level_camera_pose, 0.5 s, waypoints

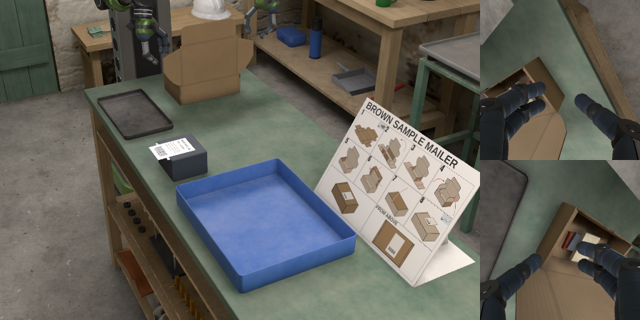R -277 860 2006, 29 93 21, 42 -32 85, 41, tips 0 -30 146, 12 28 147, -12 28 147. L 58 849 2190, -34 93 -16, 93 31 -20, 34, tips 0 26 146, 12 -25 146, -12 -24 147. Base. Camera 1878, 0 54 84, 100 0 0
R431715751529593521542468585041t500500500i500500500m500500500 L515712798466593484593531480034t500500500i500500500m500500500 B500500500

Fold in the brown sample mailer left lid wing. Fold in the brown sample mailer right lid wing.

R426706733524591533484470594033t500504499i500497500m500497500 L516706777461592498566527430034
